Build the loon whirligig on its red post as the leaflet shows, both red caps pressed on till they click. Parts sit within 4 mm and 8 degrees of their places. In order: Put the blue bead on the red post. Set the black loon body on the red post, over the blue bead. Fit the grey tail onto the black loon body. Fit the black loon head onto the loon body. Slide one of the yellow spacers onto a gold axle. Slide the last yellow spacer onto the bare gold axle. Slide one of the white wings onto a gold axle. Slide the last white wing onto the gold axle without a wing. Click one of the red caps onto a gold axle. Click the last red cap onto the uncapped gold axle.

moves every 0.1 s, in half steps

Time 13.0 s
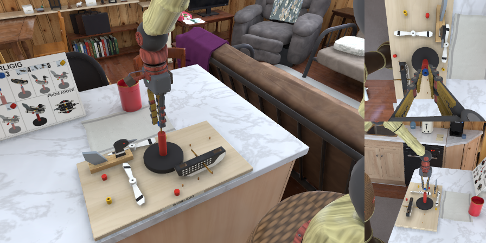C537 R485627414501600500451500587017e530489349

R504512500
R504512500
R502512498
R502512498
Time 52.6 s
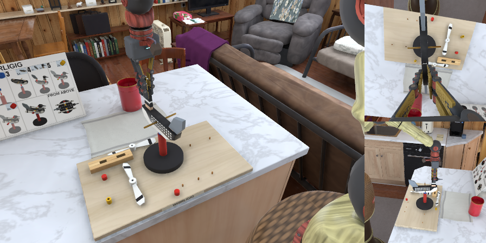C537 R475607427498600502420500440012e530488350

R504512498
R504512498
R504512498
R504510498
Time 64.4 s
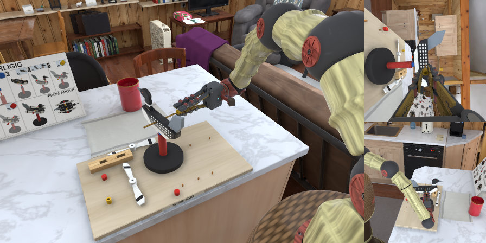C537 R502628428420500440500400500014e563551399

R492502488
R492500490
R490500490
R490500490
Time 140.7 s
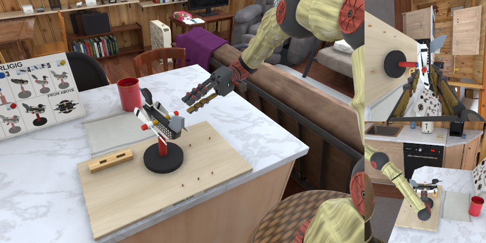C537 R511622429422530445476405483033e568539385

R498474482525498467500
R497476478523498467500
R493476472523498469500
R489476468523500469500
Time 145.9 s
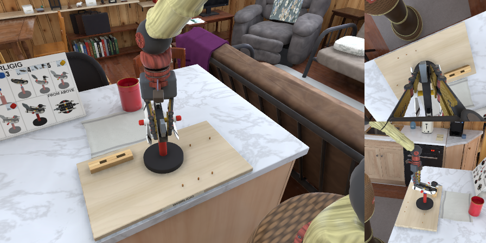C537 R487621394500600500400500492029e541491328

R478502499500536502500
R478502501500536502500
R480500502500536502500
R480500502500536500500
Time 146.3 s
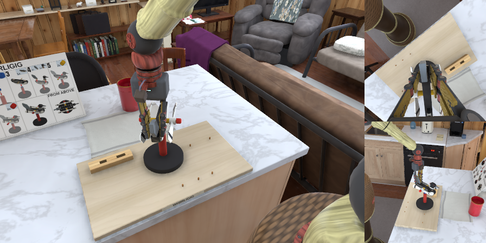C537 R482621394500600500402500518029e539492329

R480500506500536500500
R478500507500536502500
R480502510500536502500
R482500510500536502500
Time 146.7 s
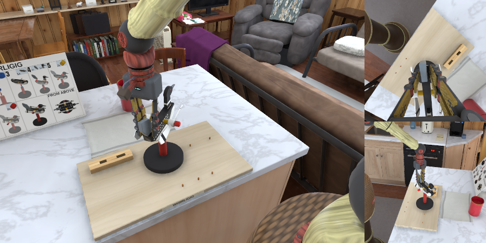C537 R477621396500600500410500543029e536493331

R482502510500536500500
R482500512500536500500
R484500514500534500500
R484500516500534502500
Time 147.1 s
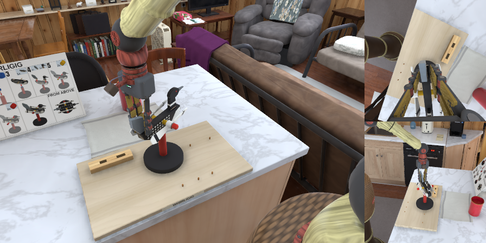C537 R473621398501600500423501564029e532495334

R486502516500536502500
R488500518500536502500
R490500516500532500500
R492500516500528500500
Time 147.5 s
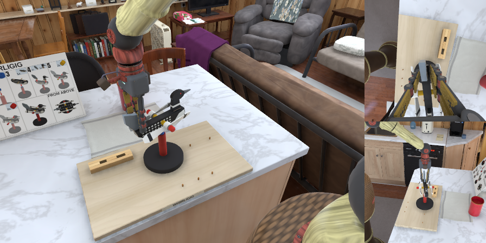C537 R469621402500600500442500581029e530497337

R496502510500520500500
R498500508502514502500
R500498504502510502500
R502500502
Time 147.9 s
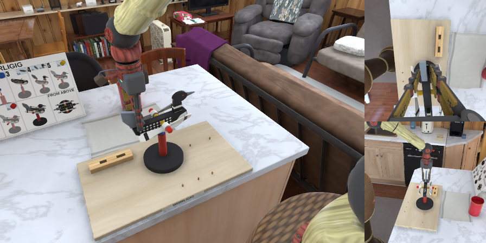C537 R468621404500600500452500588029e529498338

R502502500500502500500
hold
hold
R504500500
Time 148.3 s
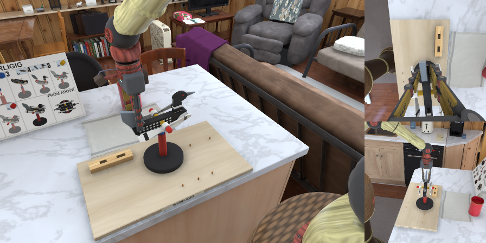C537 R468621404500600500453500588029e529498338

hold
hold
R502500502500506500500
R500500504500512500500
R500502506500512500500
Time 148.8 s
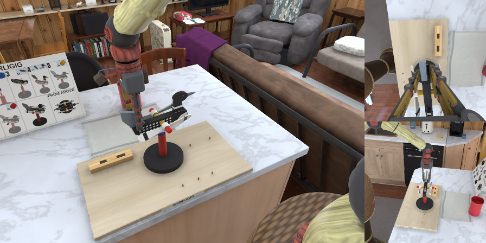C537 R468621405500600500456500590029e529498338

R500502504500508500500
R502502504500506500500
R502498502
R504486500
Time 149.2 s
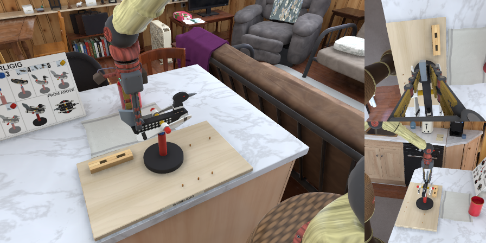C537 R467621406501600500460500592029e528499339

R504470498
R504452498
R504438498500500500540
R502418500500500500540
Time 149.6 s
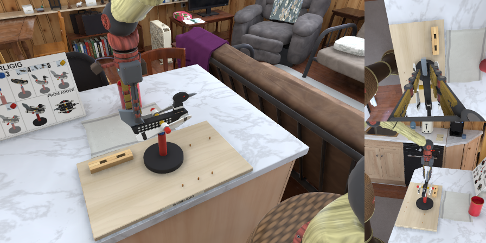C537 R467612406500600500460500592029e530495337

R502404500500500500540
R504398498500500500540
R504398498500500500540
R504406498498500500540
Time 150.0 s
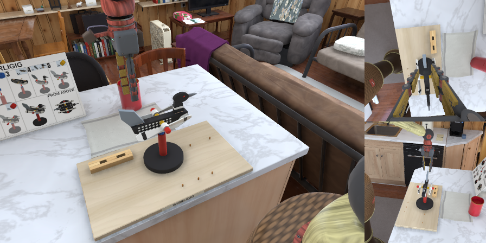C537 R467592406500600501460499592040e535487332

R504420500498500500540
R504442500498500500540
R502462500500500500540
R504478498500500500540
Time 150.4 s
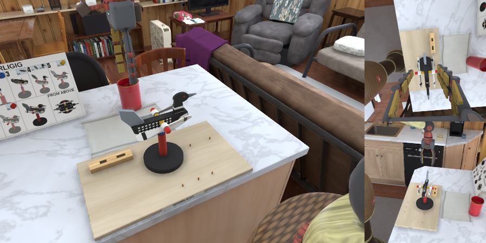C537 R467578406500600500460500592075e537483330

R504484500500500500540
R504492500500500500540
R504498498500500500540
R504502498
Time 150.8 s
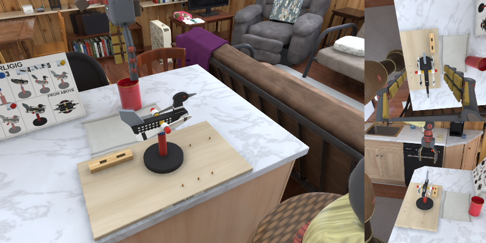C537 R467576406500600500460500592110e537483330

hold
hold
hold
hold
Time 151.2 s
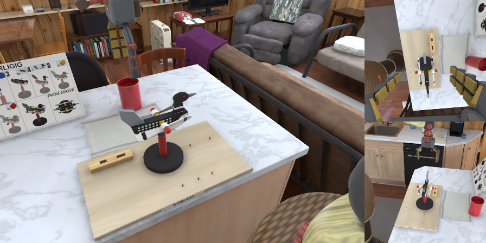C537 R467576406500600500460500592132e537483330

hold
hold
hold
hold
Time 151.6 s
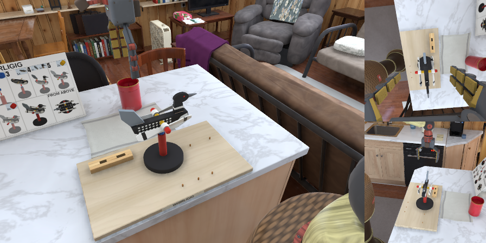C537 R467576406500600500460500592132e537483330

hold
hold
hold
hold
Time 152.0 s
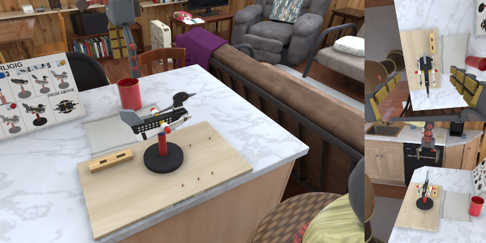C537 R467576406500600500460500592132e537483330

done
